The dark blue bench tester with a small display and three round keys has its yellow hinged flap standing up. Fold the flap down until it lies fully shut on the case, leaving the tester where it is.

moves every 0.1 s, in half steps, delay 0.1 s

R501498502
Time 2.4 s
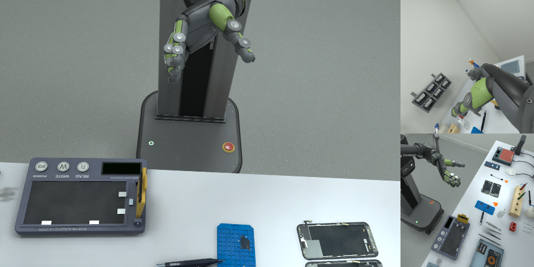C554 R512593352528509405404503472083t516498613i525600610m507602614r489602610l471598591e457564425

Rt506503501i500503499m500501500
Rt532522500i501508497m500508498r500503499
R503500500t550547488i502520488m499521491r498513494l497504498
Rt545567470i503526481m499527486r496521487l494508495
Rt513573458i503523481m498525484r494525481l490513489
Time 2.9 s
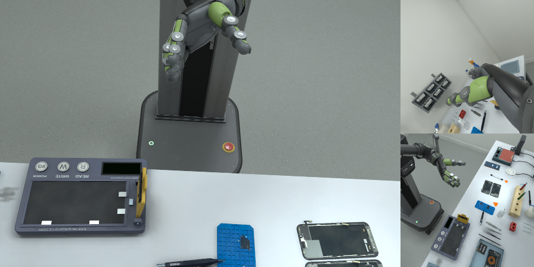C554 R511593352528509405404503472077t547516614i526608606m506611612r488606608l470598590e457564425

Rt490554466i502514487l490513487
Ri501505495m499508493r497511490l494506494
Rt488510496i499500500l498502498
Rt493497505i494481515m500483510r499496502l499500500
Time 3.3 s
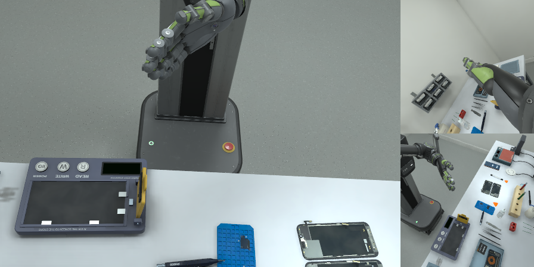C554 R512593352528509405404503472027t561589571i528628591m505636596r483628593l459612579e457564425

Rt491484510i492453522m500440512r501458515l502480512
Rt484473510i494436515m501419485r504426498l508448509
Rt475465503i498449505m502438466r506429468l513436485
Rt475470498i500471498m502471465r505459461l511454469
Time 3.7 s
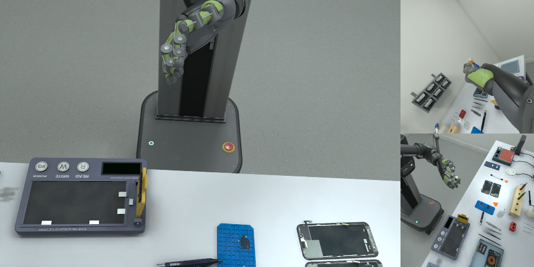C554 R512593352528509405404503472000t549578580i520586613m505579607r483587606l462589592e457564425

Rt482482496i500489498m501493483
Rt492492497m500498493
Rt496497498r500499495l501499495
R499504498502496506500r500500496l500500497
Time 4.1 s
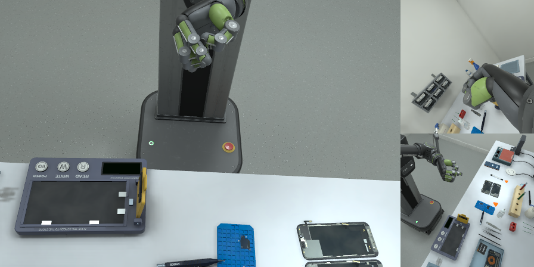C554 R512593352528509405404503472000t525549578i520558611m506550572r488546567l473543562e457564425

R498512494505490516500t499499499l500501497
R493522488509482528500t499499499i500499500r500500499
R488530481515474539500t499499499i500499500
R485534476518470547500i500498500
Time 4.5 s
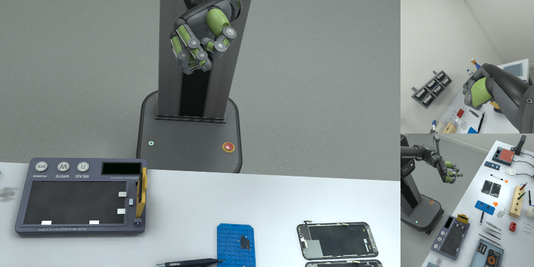C554 R511595351533515407406495466000t523547577i520557611m506550571r488546564l473544558e455564426

R485536474519468551500t500500499i501496499
R487536472517468552500i500497499
R488536471519468551500
R487536470519468551500i500499500
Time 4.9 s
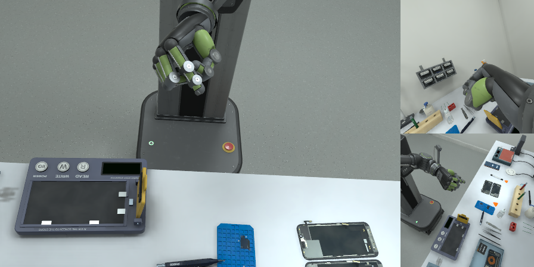C554 R508603346543538418421471446000t523546576i521554610m506550571r488546563l473544558e447566431

R487536472517468550500
R488536474517468550500
R491538474519468551500
R494538475517468552500
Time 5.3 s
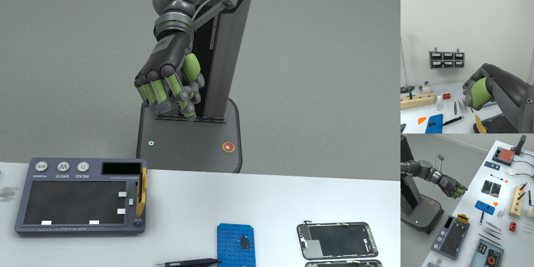C554 R505611340542562433447457427000t523546576i521553610m506550571r488546563l473544558e443566434

R496542478517468552500
R496542481519468551500
R497544482519468551500
R500542487516470548500
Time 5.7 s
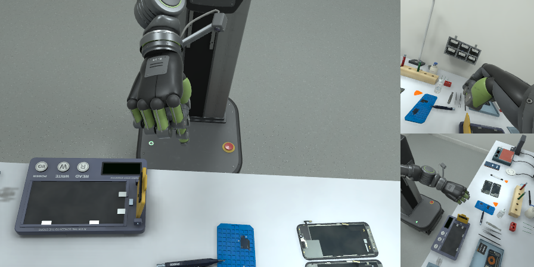C554 R503620336529582450481454413000t523546576i521553610m506550571r488546563l473544558e448562435

R501538492514472542500
R501530494511478534500
R502524496509484528500
R502516499506490518500
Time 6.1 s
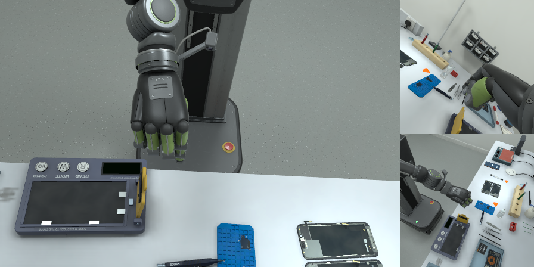C554 R503628334512592463510462408000t523546576i521553610m506550571r488546563l473544558e461557433

hold
hold
R501498502
hold
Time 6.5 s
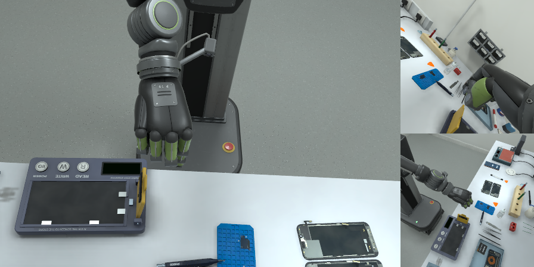C554 R502630334507594466518466408000t523546576i521553610m506550571r488546563l473544558e466555433

hold
hold
R504498502
hold
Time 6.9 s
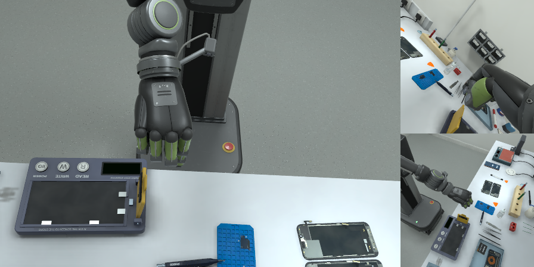C554 R502630334507594466517465408000t523546576i521553610m506550571r488546563l473544558e466555433

R504498502
hold
hold
R498524501501504502500
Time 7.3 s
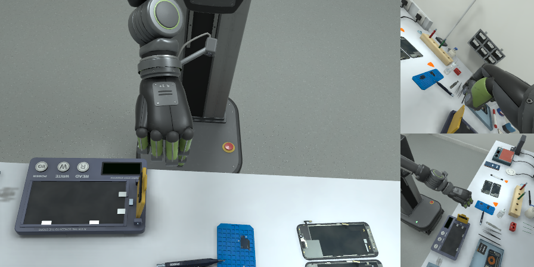C554 R503630334507594466517465408000t523546576i521553610m506550571r488546563l473544558e466555433

R494548502501506502500
R486568501500510500500
R477568500499510498500
R466560501500510500500
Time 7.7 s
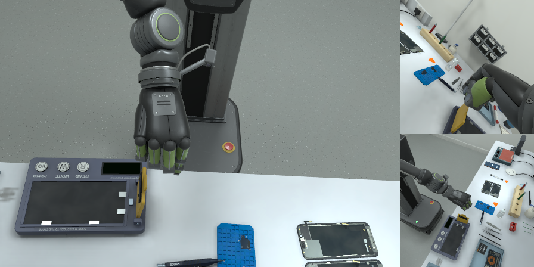C554 R501638334505594466514466407000t523546576i521553610m506550571r488546563l473544558e462559428

R457546500500510500500
R452526499500510500500
R450510497500508500500
R450502497500508500500e473508510
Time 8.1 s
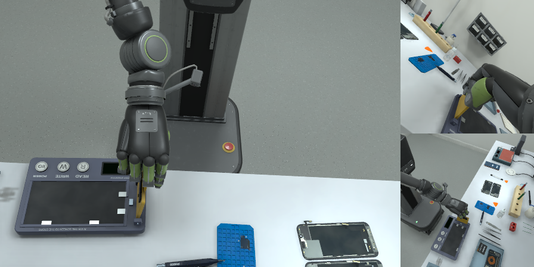C554 R493647334503594466508466406000t523546576i521553610m506550571r488546563l473544558e455565424

R450502497498508501500e473510510
R450510497500508500500e472512506
R452516499500508500500e474514502
R456526498500508500500e475520496
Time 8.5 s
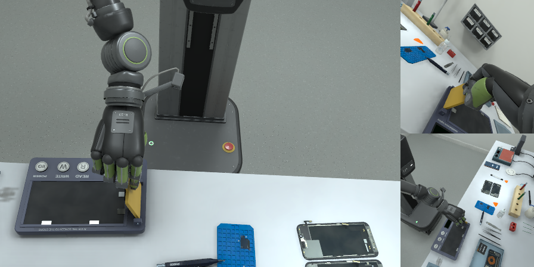C554 R483649333501594466503466406000t523546576i521553610m506550571r488546563l473544558e450567426

R463534498498508501500i500499500e477526492
R473536498501508502500e482528489
R482534499501506502500e485526486
R488530501500504500500e489522488
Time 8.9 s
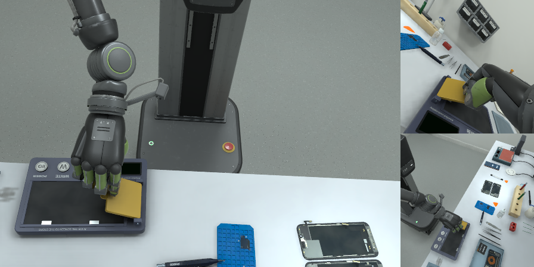C554 R476655332499594466498466406000t523546576i521553610m506550571r488546563l473544558e446571425

R494528502e489522488
R498526501
R501522502
R501526502
